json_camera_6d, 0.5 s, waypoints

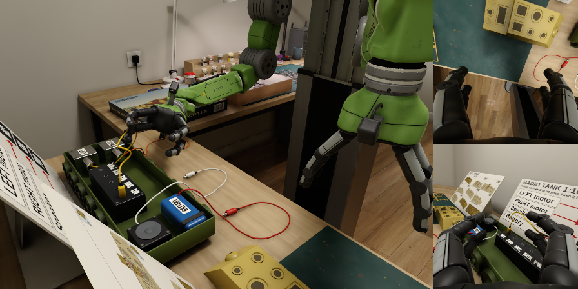R -136 -14 620, -15 42 -90, -95 -31 1, 72, tips 18 -44 147, 18 44 146, -18 44 146, -18 -45 147. L 203 67 418, 0 89 46, -78 -28 55, 126, tips 18 74 147, 18 -74 147, -18 -74 147, -18 74 147. Base. Camera 420, 0 -89 -46
{"right": {"position": [-0.136, -0.014, 0.620], "rotation": [0.273, -0.853, -0.446, -0.951, -0.310, 0.012], "gripper": 0.072, "thumb": [0.018, -0.044, 0.147], "index": [0.018, 0.044, 0.146], "middle": [-0.018, 0.044, 0.146], "ring": [-0.018, -0.045, 0.147]}, "left": {"position": [0.203, 0.067, 0.418], "rotation": [-0.622, 0.361, -0.694, -0.783, -0.284, 0.554], "gripper": 0.126, "thumb": [0.018, 0.074, 0.147], "index": [0.018, -0.074, 0.147], "middle": [-0.018, -0.074, 0.147], "ring": [-0.018, 0.074, 0.147]}, "base": [0.000, 0.000, 0.000]}

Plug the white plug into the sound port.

{"right": {"position": [-0.098, -0.025, 0.650], "rotation": [0.754, -0.553, -0.355, -0.643, -0.507, -0.574], "gripper": 0.072, "thumb": [0.018, -0.044, 0.146], "index": [0.018, 0.044, 0.147], "middle": [-0.018, 0.044, 0.147], "ring": [-0.018, -0.045, 0.147]}, "left": {"position": [0.203, 0.067, 0.418], "rotation": [-0.623, 0.361, -0.694, -0.783, -0.284, 0.554], "gripper": 0.126, "thumb": [0.018, 0.074, 0.147], "index": [0.018, -0.074, 0.147], "middle": [-0.018, -0.074, 0.147], "ring": [-0.018, 0.074, 0.147]}, "base": [0.000, 0.000, 0.000]}
